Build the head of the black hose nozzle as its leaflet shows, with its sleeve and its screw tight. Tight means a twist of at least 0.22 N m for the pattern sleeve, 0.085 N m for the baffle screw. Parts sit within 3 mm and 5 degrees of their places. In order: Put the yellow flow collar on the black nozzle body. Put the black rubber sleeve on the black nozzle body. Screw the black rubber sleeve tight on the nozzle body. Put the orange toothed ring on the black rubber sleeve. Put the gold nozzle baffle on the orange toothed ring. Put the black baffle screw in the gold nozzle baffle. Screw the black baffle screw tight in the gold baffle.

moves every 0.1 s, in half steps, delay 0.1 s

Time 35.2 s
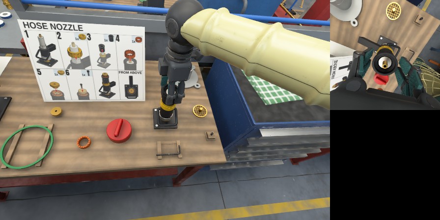C557 R518603332500600500531500405069e591526239

R499498499500396500500
R499500499500396500500
R497500500499398499500e510526507
R497500500499398499500
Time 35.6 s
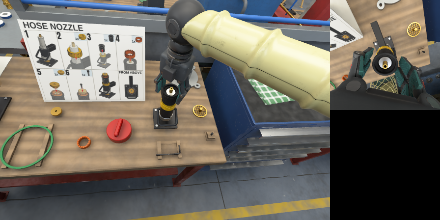C557 R518603332500600500589500454069e594532240

R499500501500396500500
R499498499500396500500e510522504
R500498497499404499500
R499500499499442499500
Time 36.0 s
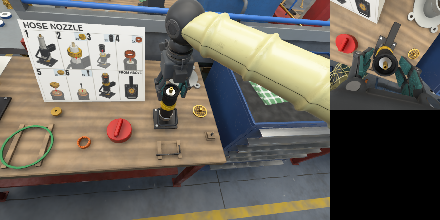C557 R518603332500600500595500530069e596537242

R497500500500480500500
hold
hold
R499498499500500500481
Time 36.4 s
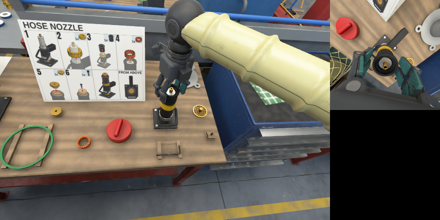C557 R518603332500600500584500554069e596539242

hold
hold
hold
R497500497500508500500
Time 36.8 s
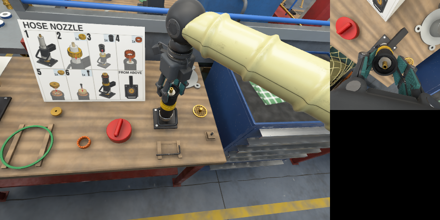C557 R518603333500600500584500554055e596538242

R497500497500544500500e499496499
R497500497500582500494
R497500497501600501500
R497500497501604501500e494482494
